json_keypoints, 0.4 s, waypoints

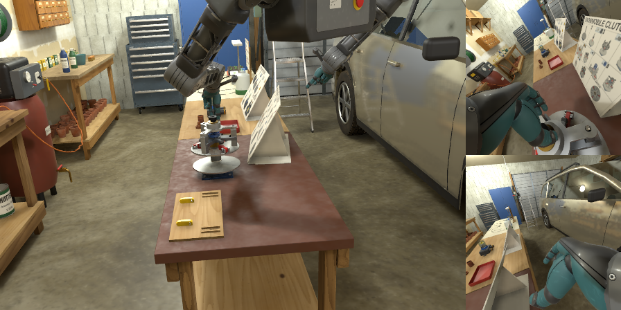R 392 -493 316, 66 15 -73, 23 -97 1, 44, tips 15 6 125, 15 87 126, 7 44 74, -10 41 66. L 549 -54 248, -1 -1 -100, -89 46 0, 43, tips 21 -15 125, 24 -74 125, 6 -74 125, -10 -40 66. Base. Camera -783 1051 704, 70 -63 -34, -68 -73 -6
{"right": {"points": [312.3, -510.7, 403.8, 384.6, -461.2, 315.7, 399.4, -523.9, 316.2], "thumb": [15.0, 6.1, 124.6], "index": [14.7, 87.4, 125.6], "middle": [6.7, 43.7, 74.1], "ring": [-9.9, 40.6, 65.5]}, "left": {"points": [550.3, -53.7, 367.8, 521.3, -39.8, 247.9, 577.6, -69.1, 247.7], "thumb": [20.7, -15.5, 124.6], "index": [24.1, -74.1, 124.9], "middle": [6.3, -73.7, 125.1], "ring": [-9.8, -40.3, 66.0]}, "base": [0.0, 0.0, 0.000]}

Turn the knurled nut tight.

{"right": {"points": [313.0, -509.7, 403.6, 385.4, -460.3, 315.6, 400.1, -522.8, 316.0], "thumb": [14.9, 6.2, 124.7], "index": [14.7, 87.2, 125.6], "middle": [6.7, 43.7, 74.2], "ring": [-10.4, 40.7, 64.7]}, "left": {"points": [555.1, -17.5, 367.8, 529.0, -4.3, 247.9, 580.7, -31.1, 247.8], "thumb": [11.8, -21.8, 123.6], "index": [24.1, -73.9, 124.9], "middle": [6.2, -74.5, 125.2], "ring": [-9.8, -40.3, 65.3]}}
